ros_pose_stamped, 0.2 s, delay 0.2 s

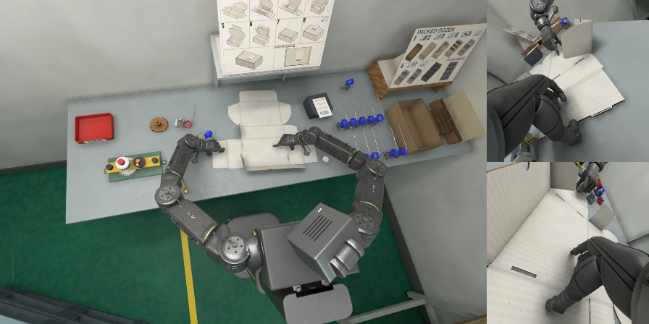R 513 -142 10, 0 -2 -100, 32 95 -2, 60, tips 13 -9 102, 13 91 103, 5 37 62, -8 34 56, -18 32 50. L 526 216 7, -7 -18 -98, -10 98 -17, 22, tips 13 -14 92, 14 -61 91, 5 -36 62, -9 -34 55, -18 -33 50. Base. Camera 142 246 1133, 27 -14 -95, -16 -98 9
right_pose: {position: {x: 0.5134, y: -0.1418, z: 0.0103}, orientation: {x: -0.162, y: -0.987, z: 0.011, w: 0.000}}
right_gripper: {position: 0.0599}
right_thumb: {thumb_x: 0.0134, thumb_y: -0.0089, thumb_z: 0.1023}
right_index: {index_x: 0.0130, index_y: 0.0906, index_z: 0.1031}
right_middle: {middle_x: 0.0051, middle_y: 0.0365, middle_z: 0.0622}
right_ring: {ring_x: -0.0083, ring_y: 0.0340, ring_z: 0.0555}
right_little: {little_x: -0.0177, little_y: 0.0325, little_z: 0.0500}
left_pose: {position: {x: 0.5263, y: 0.2165, z: 0.0065}, orientation: {x: 0.049, y: -0.994, z: 0.088, w: 0.037}}
left_gripper: {position: 0.0222}
left_thumb: {thumb_x: 0.0128, thumb_y: -0.0139, thumb_z: 0.0924}
left_index: {index_x: 0.0139, index_y: -0.0611, index_z: 0.0912}
left_middle: {middle_x: 0.0049, middle_y: -0.0364, middle_z: 0.0621}
left_ring: {ring_x: -0.0087, ring_y: -0.0337, ring_z: 0.0552}
left_little: {little_x: -0.0176, little_y: -0.0326, little_z: 0.0496}
base: {forward: 0.0000, left: 0.0000, turn_left: 0.000}

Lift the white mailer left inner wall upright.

right_pose: {position: {x: 0.5120, y: -0.1425, z: 0.0006}, orientation: {x: -0.158, y: -0.987, z: 0.020, w: 0.004}}
right_gripper: {position: 0.0565}
right_thumb: {thumb_x: 0.0110, thumb_y: -0.0066, thumb_z: 0.1026}
right_index: {index_x: 0.0163, index_y: 0.0910, index_z: 0.1029}
right_middle: {middle_x: 0.0056, middle_y: 0.0362, middle_z: 0.0624}
right_ring: {ring_x: -0.0084, ring_y: 0.0342, ring_z: 0.0555}
right_little: {little_x: -0.0171, little_y: 0.0324, little_z: 0.0503}
left_pose: {position: {x: 0.5273, y: 0.2148, z: 0.0087}, orientation: {x: 0.049, y: -0.994, z: 0.090, w: 0.038}}
left_gripper: {position: 0.0072}
left_thumb: {thumb_x: 0.0148, thumb_y: -0.0217, thumb_z: 0.0899}
left_index: {index_x: 0.0139, index_y: -0.0612, index_z: 0.0912}
left_middle: {middle_x: 0.0049, middle_y: -0.0362, middle_z: 0.0624}
left_ring: {ring_x: -0.0088, ring_y: -0.0338, ring_z: 0.0553}
left_little: {little_x: -0.0173, little_y: -0.0326, little_z: 0.0502}
